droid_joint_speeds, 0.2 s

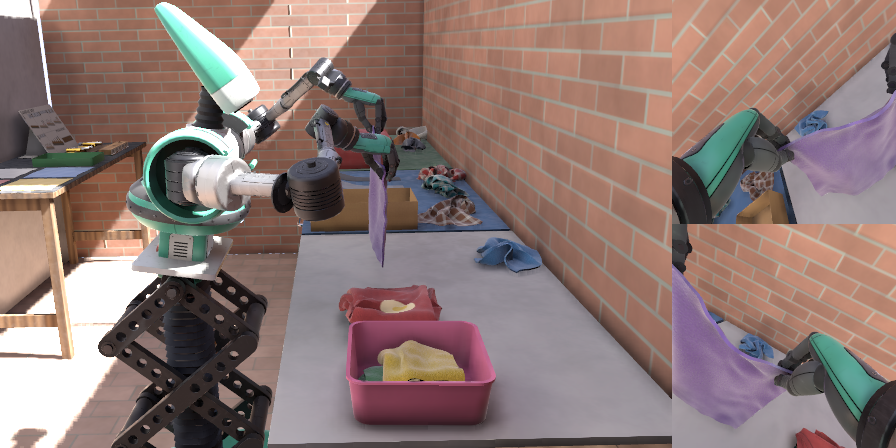R joints 97 34 -73 127 44 -81 86, 467 50 288, 28 33 -90, 93 13 34, 0, tips 14 38 125, 22 52 126, 5 51 126, -13 47 122, -27 49 109. L joints 100 82 -55 129 80 -79 38, 459 264 359, 26 0 -97, -95 15 -26, 0, tips 16 -39 125, 21 -52 126, 6 -47 126, -13 -47 122, -28 -49 110. Torso joints 223. Base. Camera 348 -1543 600, 0 96 -27, 100 0 -2

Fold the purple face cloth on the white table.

[0.29, -0.02, 0.02, 0.08, 0.39, -0.24, -0.34, 1.00, 0.000, 0.000, 0.000, 0.000, 0.000, 0.000, 0.000, 0.000, 0.000, 0.000, 0.000, 0.000, 0.000, 0.000, 0.000, -0.17, 0.45, -0.05, 0.23, 0.31, 0.53, -0.32, 1.00, 0.000, 0.000, 0.000, 0.000, 0.000, 0.000, 0.000, 0.000, 0.000, 0.000, 0.000, 0.000, 0.000, 0.000, 0.000, 0.007, 0.000, 0.000, 0.00]
